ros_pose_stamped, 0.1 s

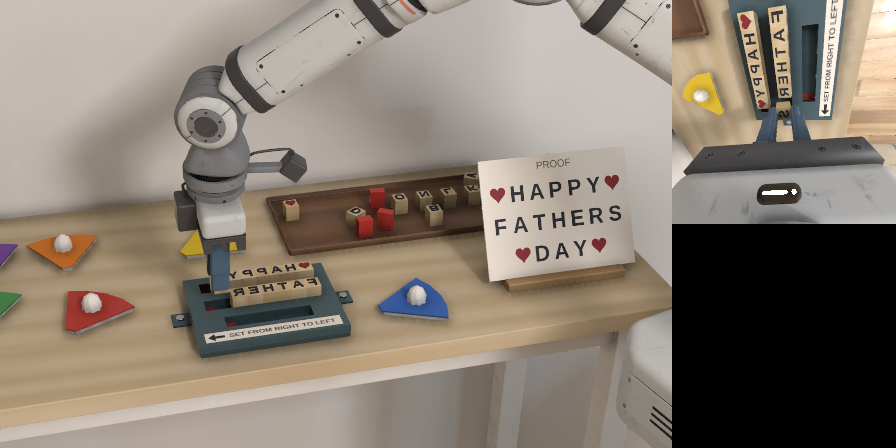R 508 497 63, 13 -3 -99, -97 22 -13, 19. Base. Camera -492 886 743, 76 -41 -50, -47 -88 1
pose: {position: {x: 0.5081, y: 0.4975, z: 0.0631}, orientation: {x: -0.621, y: 0.781, z: -0.052, w: 0.039}}
gripper: {position: 0.0187}
base: {forward: 0.0000, left: 0.0000, turn_left: 0.000}

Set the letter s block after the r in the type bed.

pose: {position: {x: 0.5082, y: 0.4976, z: 0.0478}, orientation: {x: -0.621, y: 0.781, z: -0.052, w: 0.038}}
gripper: {position: 0.0000}
base: {forward: -0.0001, left: 0.0000, turn_left: 0.000}
